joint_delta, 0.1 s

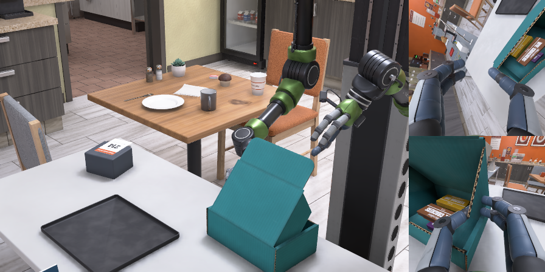R joints 1 -10 80 91 -54 -21, 556 -106 112, 96 24 -11, 26 -95 17, 1, tips 0 -4 142, 12 16 146, -12 12 145. L joints -9 -7 131 17 -100 21, 533 115 303, 86 -16 -48, -50 -35 -79, 41, tips 0 30 146, 12 -29 146, -12 -28 147. Torso joints 758. Base. Camera 1567 643 825, -69 -60 -40, -65 76 -1

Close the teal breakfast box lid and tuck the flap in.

R501501499492497507499t500510495i500485495m500499500 L357550469371466531501t500500500i500500500m500500500 B500500500
